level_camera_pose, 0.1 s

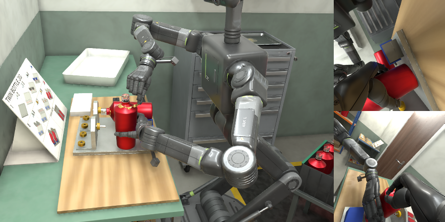R -75 548 1125, -11 92 -37, -30 -39 -87, 0, tips 15 40 124, 16 54 125, 6 44 71, -10 41 63, -21 40 56. L -129 665 1111, -84 29 45, -48 -3 -88, 70, tips 15 0 125, 21 -85 126, 4 -84 126, -13 -84 122, -27 -100 105. Base. Camera 762, 2 46 89, 100 -5 0
R481637531489592463470461413000t500500500i500500500m500500500r500500500l500500500 L468666528416529545452497412070t500500500i500500500m500500500r500500500l500500500 B500500500

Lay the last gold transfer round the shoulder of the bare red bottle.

R481637532489592461473460412000t500501500i499500500 L468666528416529545452497412055t500459497i500522498m500514497r501508499l500499500
